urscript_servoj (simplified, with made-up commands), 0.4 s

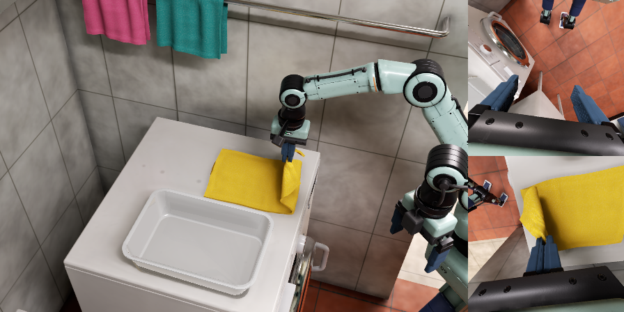R joints 35 12 -2 79 -11 71 96, 295 -512 125, -1 1 -100, 74 -67 -1, 5. L joints -50 22 -1 74 -19 93 48, 292 -54 279, 0 0 -100, 0 100 0, 94. Torso joints 291. Camera 906 341 1159, -33 -63 -71, -89 46 1
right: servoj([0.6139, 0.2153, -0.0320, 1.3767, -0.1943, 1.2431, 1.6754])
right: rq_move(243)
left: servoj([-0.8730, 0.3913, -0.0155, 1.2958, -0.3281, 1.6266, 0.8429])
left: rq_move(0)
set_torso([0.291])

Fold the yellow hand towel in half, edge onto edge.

right: servoj([0.6564, 0.5162, 0.0224, 0.8907, -0.2160, 1.2830, 1.6474])
right: rq_move(247)
